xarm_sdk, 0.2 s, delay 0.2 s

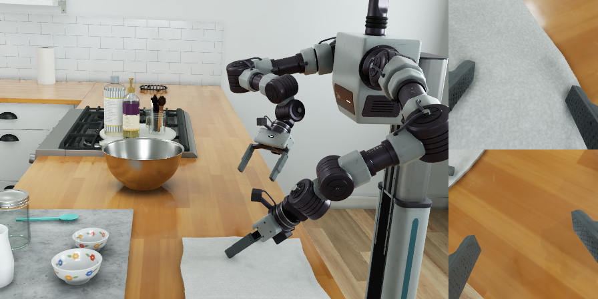R 402 104 1016, 49 50 -71, 72 -70 0, 104. L 480 410 929, 55 -46 -70, -64 -77 0, 103. Camera 681 1612 1510, -11 -96 -27, -99 10 5
right.set_servo_cartesian([402.5, 104.0, 1016.4, 179.8, -44.8, 46.0])
right.set_gripper_position(846)
left.set_servo_cartesian([480.0, 409.7, 929.0, -179.7, -45.6, -40.2])
left.set_gripper_position(846)

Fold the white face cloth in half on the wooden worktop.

right.set_servo_cartesian([403.3, 103.9, 1016.3, 179.8, -44.8, 46.0])
left.set_servo_cartesian([483.0, 355.0, 927.2, -179.5, -45.0, -40.3])
left.set_gripper_position(850)
